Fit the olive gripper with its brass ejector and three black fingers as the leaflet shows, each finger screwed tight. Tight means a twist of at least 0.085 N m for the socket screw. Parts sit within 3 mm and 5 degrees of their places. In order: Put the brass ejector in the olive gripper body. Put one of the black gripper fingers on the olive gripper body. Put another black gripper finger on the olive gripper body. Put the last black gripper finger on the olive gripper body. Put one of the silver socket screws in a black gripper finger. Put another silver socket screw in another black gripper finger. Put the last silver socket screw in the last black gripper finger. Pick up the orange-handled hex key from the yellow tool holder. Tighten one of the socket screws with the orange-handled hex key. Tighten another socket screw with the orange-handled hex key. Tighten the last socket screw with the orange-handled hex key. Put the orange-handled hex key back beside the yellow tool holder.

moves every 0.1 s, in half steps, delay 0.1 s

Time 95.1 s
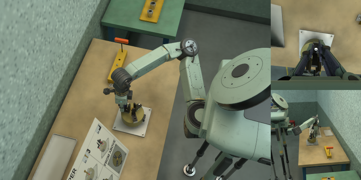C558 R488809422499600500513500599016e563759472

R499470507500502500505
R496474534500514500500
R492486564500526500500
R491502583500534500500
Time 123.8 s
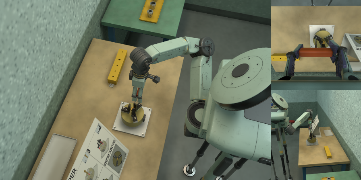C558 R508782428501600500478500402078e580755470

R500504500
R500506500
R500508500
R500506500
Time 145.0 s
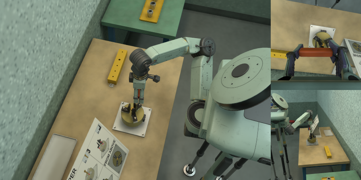C558 R508785427502600500487500401078e581754470

R500500500500506500500
R500500500500544500500e509492495
R500500500500584500500e509492495
R500500500500602500500e508496498
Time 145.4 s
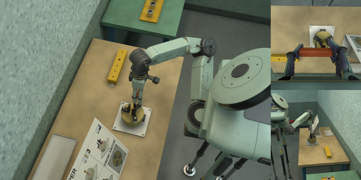C558 R508785427502600499456500410078e582753469

R500500500500604500500e503502501
R500500500500608500500e504502500
R500500500500606500500e506498499
R500500500500606500500e503502501
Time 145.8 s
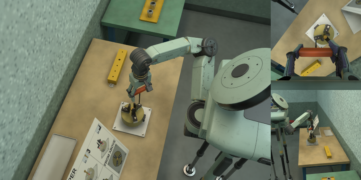C558 R508785427501600498409500458078e583753469

R500500500500608500500e504500500
R498500501500608500500e503502501
R500500500500606500500e502500499
R500500500501606502500e502502499
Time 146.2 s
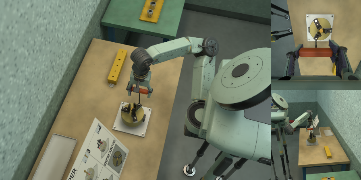C558 R508785427500600498407501536078e584753469

R500500500501608502500e504500498
R498500501500606500500e498502501
R498500501500606500500e498500501
R498500501500608500500e498502501
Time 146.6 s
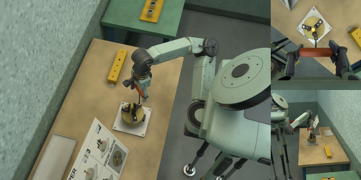C558 R508785427499600499461501592078e584753469

R500500500501606502500e501498497
R500500500501606502500e499498498
R500500500500608500500e497498499
R498500501500608500500e494500501
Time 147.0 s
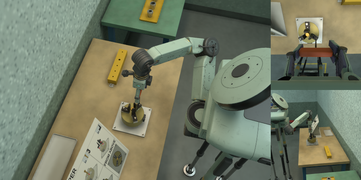C558 R508785427498600500538500592078e584753469

R500500500500608500500e494502501
R500500500500608500500e496500500
R500500500500606500500e496500500
R500500500500606500500e494500501
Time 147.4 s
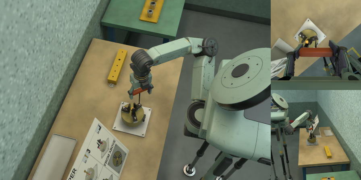C558 R508785428499600501593500537078e583753469

R500500500500608500500e492502502
R500500500500610500500e497498499
R500500500500604500500e496504502
R500500500500568500500e495506503
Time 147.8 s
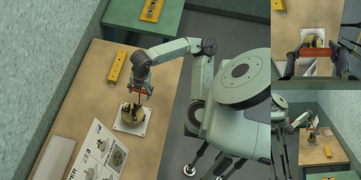C558 R508785427501600502592500460078e582753469

R498500501500526500500
R498500501498510501500
hold
hold
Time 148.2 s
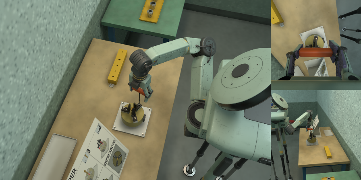C558 R508785427501600501583500444078e581753469

R500500500500516500500
R500500500500528500500e502498499
R501500502500524500500
R501500502500512500500
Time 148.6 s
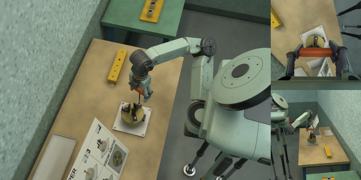C558 R508785427501600501576500435078e582753469

hold
hold
R500494500500496500500e504490495
R500486500500486500500e500490496
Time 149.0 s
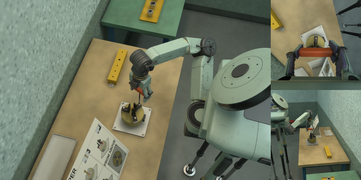C558 R508785427501600501576500434078e582753469

R503474494500472500500e490496499
R508466482501464502500
R517476452500462500500
R518486424500460500500
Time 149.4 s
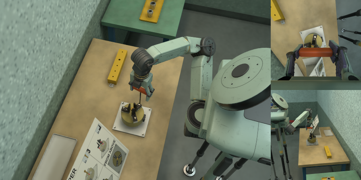C558 R509780425500600502587501452078e580752469

R490492423502460499500
R459498438499462498500e431472486
R456502460497462499500
R471502480498458501500
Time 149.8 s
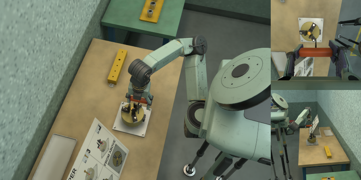C558 R506778410501600502598499479078e569748467

R485500493499434503500
R494500497500408500500e464536513
R497500499500398500500e482522508
R500498500500396500500e497506504
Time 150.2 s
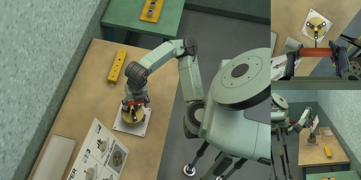C558 R503779408499600502594500533078e560753468

R502500499500394500500e507498501
R502500499500398500500e501506502
R500500500500394500500e499508503
R498500501500394500500e504502503
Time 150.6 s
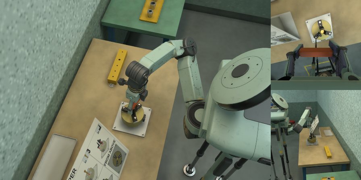C558 R503779408498600501543500590078e559754469

R500500500500398500500e507496501
R502500499500396500500e501502502
R500500500500394500500e499506503
R500500500500394500500e504502503
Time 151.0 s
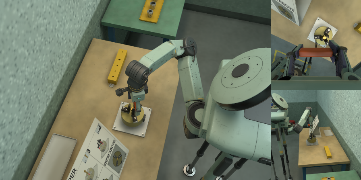C558 R503779408498600499467500594078e560754469

R500498500500396500500e504496500
R500498500500394500500e498502501
R500500500500396500500e498502501
R500500500500394500500e503498501
